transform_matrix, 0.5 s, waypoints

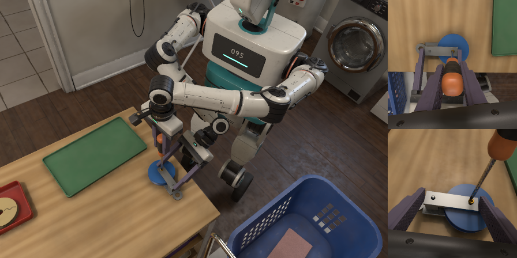R 529 12 44, 75 -25 -62, -31 -95 0, 99. L 524 -25 188, 0 1 -100, -15 -99 -1, 29. Base. Camera 945 313 999, -53 -29 -79, -58 81 9
right matrix: 0.584 -0.314 0.749 0.529 -0.193 -0.949 -0.248 0.012 0.788 0.000 -0.615 0.044; gripper: 0.099
left matrix: 0.989 -0.149 0.001 0.524 -0.149 -0.989 0.015 -0.025 -0.002 -0.015 -1.000 0.188; gripper: 0.029
base: 0.000 0.000 0.000

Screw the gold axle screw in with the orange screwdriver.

right matrix: 0.587 -0.312 0.747 0.529 -0.191 -0.950 -0.247 0.012 0.787 0.002 -0.617 0.043; gripper: 0.089
left matrix: 0.998 -0.061 -0.002 0.525 -0.061 -0.998 0.006 -0.026 -0.003 -0.006 -1.000 0.192; gripper: 0.000
